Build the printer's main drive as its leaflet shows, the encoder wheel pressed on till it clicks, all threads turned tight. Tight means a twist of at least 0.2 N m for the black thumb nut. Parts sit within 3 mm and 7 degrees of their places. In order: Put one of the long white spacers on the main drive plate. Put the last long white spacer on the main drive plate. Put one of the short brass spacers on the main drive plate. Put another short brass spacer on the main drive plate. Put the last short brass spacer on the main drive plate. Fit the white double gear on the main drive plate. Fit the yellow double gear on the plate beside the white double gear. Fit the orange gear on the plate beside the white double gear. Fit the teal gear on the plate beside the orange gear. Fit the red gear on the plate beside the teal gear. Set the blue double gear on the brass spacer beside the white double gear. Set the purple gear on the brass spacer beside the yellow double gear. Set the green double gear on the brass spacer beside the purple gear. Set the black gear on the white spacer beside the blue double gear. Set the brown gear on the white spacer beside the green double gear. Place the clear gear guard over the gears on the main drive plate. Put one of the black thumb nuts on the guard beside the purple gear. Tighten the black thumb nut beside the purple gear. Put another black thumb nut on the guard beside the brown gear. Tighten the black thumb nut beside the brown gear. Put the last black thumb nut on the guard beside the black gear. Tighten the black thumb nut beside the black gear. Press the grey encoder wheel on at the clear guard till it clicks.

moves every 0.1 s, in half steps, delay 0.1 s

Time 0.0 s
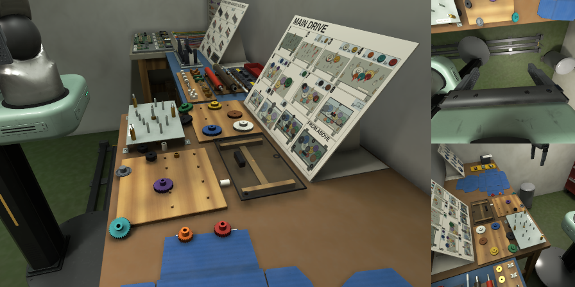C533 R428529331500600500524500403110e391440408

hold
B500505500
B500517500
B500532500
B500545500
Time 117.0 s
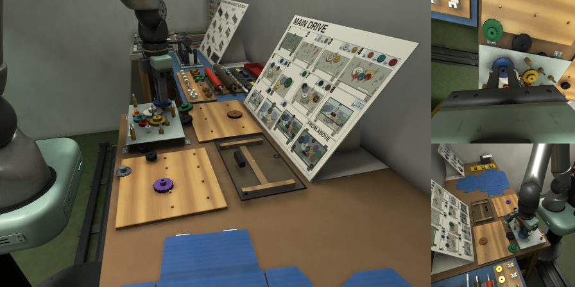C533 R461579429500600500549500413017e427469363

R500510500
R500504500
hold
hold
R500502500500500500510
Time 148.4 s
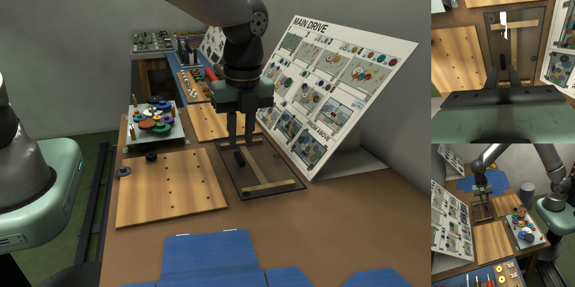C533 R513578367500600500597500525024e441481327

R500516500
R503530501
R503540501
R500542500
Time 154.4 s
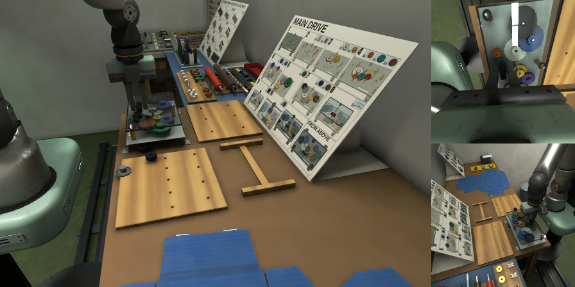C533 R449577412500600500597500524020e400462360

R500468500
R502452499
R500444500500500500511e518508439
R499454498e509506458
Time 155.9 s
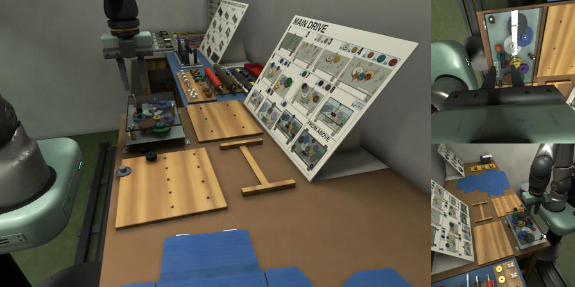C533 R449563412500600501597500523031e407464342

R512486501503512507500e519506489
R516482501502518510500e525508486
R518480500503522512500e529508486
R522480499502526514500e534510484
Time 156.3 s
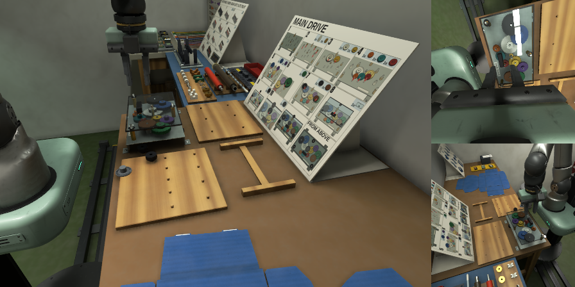C533 R452560412494600503599506512031e410465340

R525480497502530519500e542514485
R530482497501532522500e549518486
R533486496498534525500e555520490
R534494493495534527500e562522495
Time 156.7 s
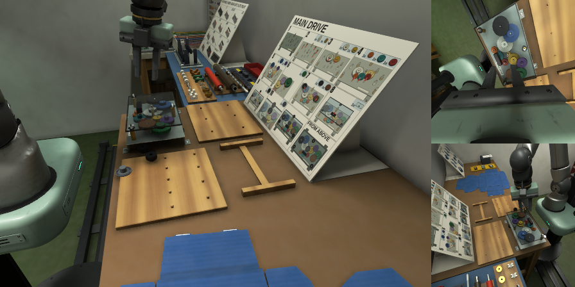C533 R458556411480598507597521489031e419468337

R536500492492536530500e566526500
R536506492488536532500e568530508
R539514493482536533500e570534518
R539522493479534534500e572536526
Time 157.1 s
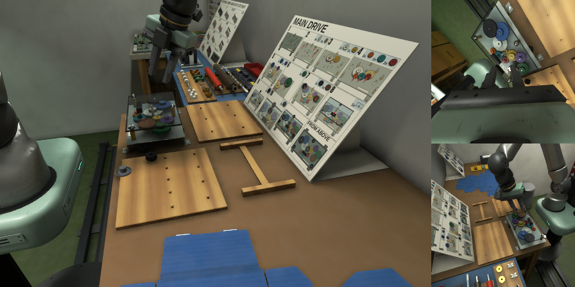C533 R466556410460591508583540461031e434474337

R537530494476532533500e571538533
R532534494471532531500e565538540
R531538495465530529500e560540549
R529540495464526528500e557540555
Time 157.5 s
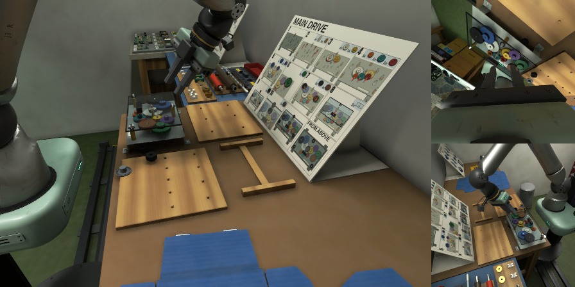C533 R473562408441581504561547437031e449483345

R527540496463522524500e549540559
R523540498461520520500e542540562
R519538498462518518500e535538561
R515532500463514515500e527534558
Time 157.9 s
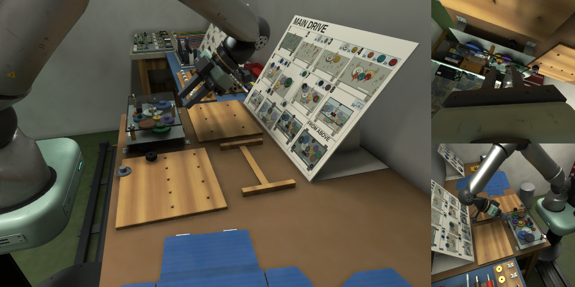C533 R480572408425566493537533413031e461492357

R513528500466512512500e522532556
R512524501468510508500e515528550
R510518502474508506500e511524543
R508514503478506504500e508518536
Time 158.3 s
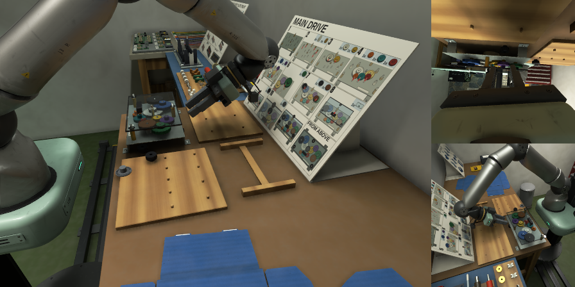C533 R483578408419557484527512404031e466499370

R505510502481504502500e505514529
R503506501487502501500e503510521
R503504501
R500502500498500501500
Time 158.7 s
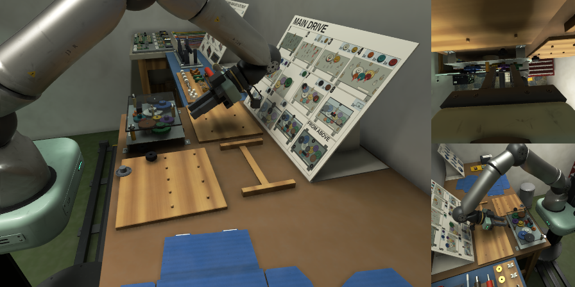C533 R484580408418553480524500403031e467502376

hold
R500500500
hold
R500502500
R495514498
R489528496
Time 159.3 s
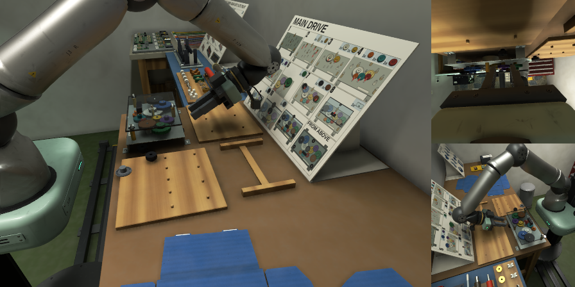C533 R484580408418553480524500403031e467503377

R484540494
R482544495
R488538497
R490526498
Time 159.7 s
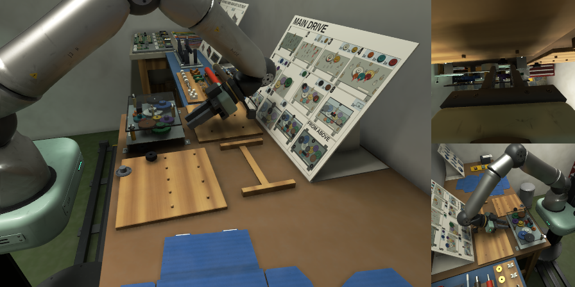C533 R481588407417553480524500403031e468505377

R488512497
R485502496
R483500497
R485500496
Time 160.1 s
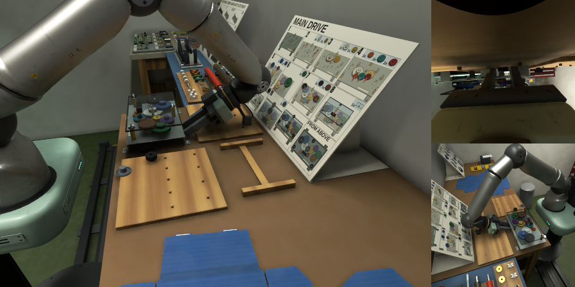C533 R478591406417553480524500403031e468505377

R489502496
R495502498
hold
hold
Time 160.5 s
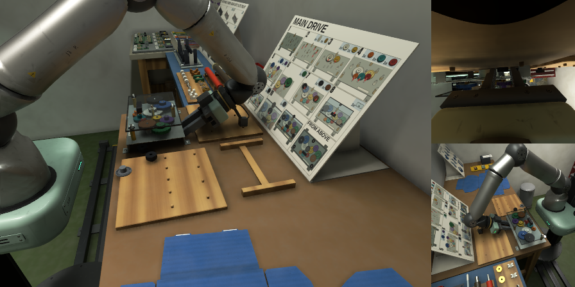C533 R475592406418553480524500403031e468503376

R500500500500500500489
hold
hold
hold
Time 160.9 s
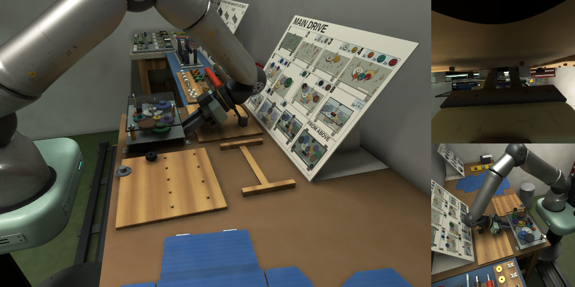C533 R475592406418553480524500403025e467503376

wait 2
R503500501
R505498502
R510498502
R515498504
R518500505
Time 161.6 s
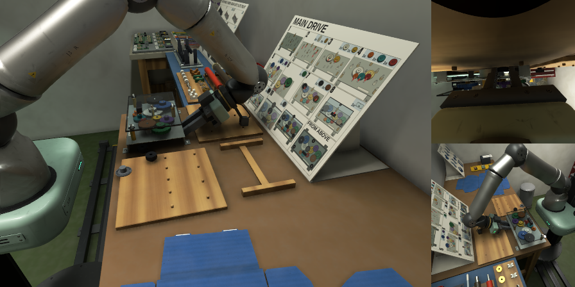C533 R476592406418553480524500403025e468504376

R518498505
R514486502
R507468501
R503446501
